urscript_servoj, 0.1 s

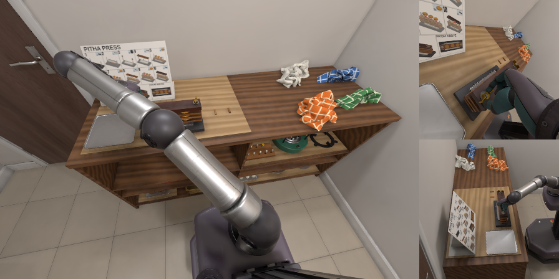R joints -44 59 7 21 -43 112 102, 575 363 171, 0 0 -100, 40 -92 0, 8, tips 12 30 124, 16 62 125, 7 43 73, -10 41 65, -21 39 58. Torso joints 542. Base. Camera 16 143 599, 60 -11 -80, -17 -98 0
servoj([-0.7663, 1.0311, 0.1288, 0.3606, -0.7514, 1.9513, 1.7875])
rq_move(234)
set_thumb([0.012, 0.030, 0.124])
set_index([0.016, 0.062, 0.125])
set_middle([0.007, 0.043, 0.073])
set_ring([-0.010, 0.041, 0.065])
set_little([-0.021, 0.039, 0.058])
set_torso([0.542])
set_base([0.000, 0.000, 0.0000])

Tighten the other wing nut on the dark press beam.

servoj([-0.7655, 1.0302, 0.1288, 0.3625, -0.7510, 1.9524, 1.7901])
rq_move(232)
set_thumb([0.015, 0.030, 0.124])
set_index([0.015, 0.064, 0.125])
set_base([0.000, 0.000, -0.0003])
